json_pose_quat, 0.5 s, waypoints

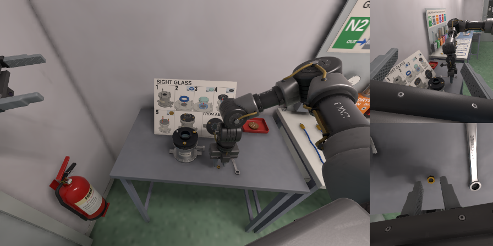R 435 -304 32, 0 0 -100, -31 -95 0, 30. L 554 181 475, 0 -100 4, -94 -1 -34, 110. Base. Camera 128 -28 639, 69 -25 -68, -34 -94 0
{"right": {"position": [0.435, -0.304, 0.032], "rotation": [0.000, 0.988, -0.157, 0.000], "gripper": 0.030}, "left": {"position": [0.554, 0.181, 0.475], "rotation": [0.413, 0.397, -0.569, 0.590], "gripper": 0.110}, "base": [0.000, 0.000, 0.000]}

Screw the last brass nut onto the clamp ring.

{"right": {"position": [0.435, -0.303, 0.016], "rotation": [0.000, 0.989, -0.148, 0.001], "gripper": 0.024}, "left": {"position": [0.554, 0.180, 0.476]}}
